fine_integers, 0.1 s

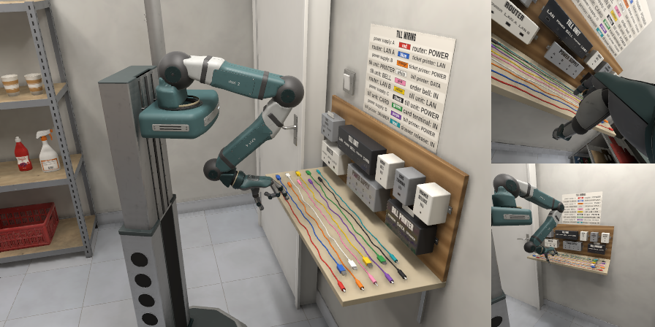R 347 36 956, 46 7 -89, 89 1 46, 57, tips 15 -3 124, 15 96 125, 6 44 74. Base. Camera 463 -1188 1664, -15 90 -41, 99 15 -3
34717,3604,95584,19492,20058,5438,5747,1531,-283,12423,1475,9575,12507,610,4353,7411,0,0,0

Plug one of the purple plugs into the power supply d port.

36020,5996,95252,19201,20930,5388,4185,1531,817,11723,1475,8275,11407,614,4350,7390,0,0,0
